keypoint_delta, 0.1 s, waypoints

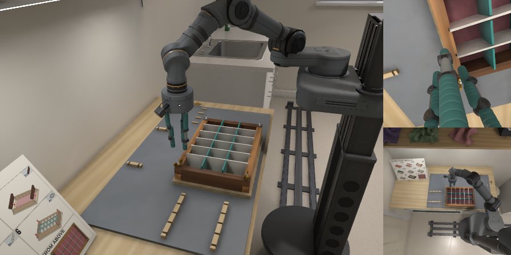R -57 543 828, 0 100 0, 99 0 13, 37. Base. Camera 671, -2 50 86, 100 3 0

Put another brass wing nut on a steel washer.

R511513583478499518523499484 B500500500
